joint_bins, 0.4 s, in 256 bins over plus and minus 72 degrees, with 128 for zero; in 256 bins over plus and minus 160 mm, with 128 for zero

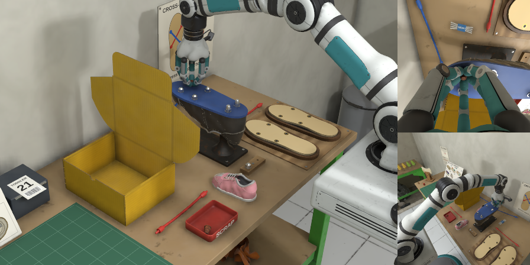R joints 5 53 58 0 69 -137, 758 -61 1009, 0 0 -100, -67 74 0, 10, tips 0 -14 146, 12 -5 147, 8 10 146, -7 11 146, -13 -4 147. Torso joints 722. Base. Camera -311 1224 1906, 53 -65 -55, -77 -64 3

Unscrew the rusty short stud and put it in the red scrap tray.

128 127 128 128 129 80 0 128 128 128 128 128 128 128 128 128 128 128 128 128 128 128 128 128 128 128
